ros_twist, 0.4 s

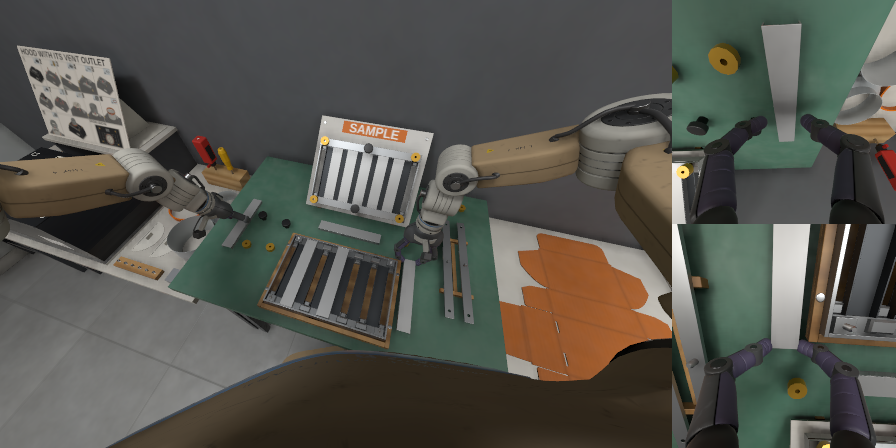R 353 -264 16, -11 5 -99, 39 92 0, 26, tips 0 -21 145, 0 22 146. L 551 235 48, 37 -17 -91, 42 91 0, 39, tips 0 28 146, 0 -27 146. Base. Camera 91 -10 600, 58 -8 -81, -14 -99 0

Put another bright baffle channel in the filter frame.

right_twist: {linear: {x: -0.018, y: -0.041, z: 0.000}, angular: {x: 0.00, y: 0.00, z: 0.00}}
right_gripper: {position: 0.010}
right_thumb: {thumb_x: 0.000, thumb_y: 0.003, thumb_z: -0.001}
right_index: {index_x: 0.000, index_y: -0.003, index_z: -0.001}
left_twist: {linear: {x: 0.000, y: 0.000, z: 0.000}, angular: {x: 0.00, y: 0.00, z: 0.00}}
left_gripper: {position: 0.038}
left_thumb: {thumb_x: 0.000, thumb_y: 0.000, thumb_z: 0.000}
left_index: {index_x: 0.000, index_y: 0.000, index_z: 0.000}
cmd_vel: {linear: {x: 0.000, y: 0.000}, angular: {z: 0.000}}
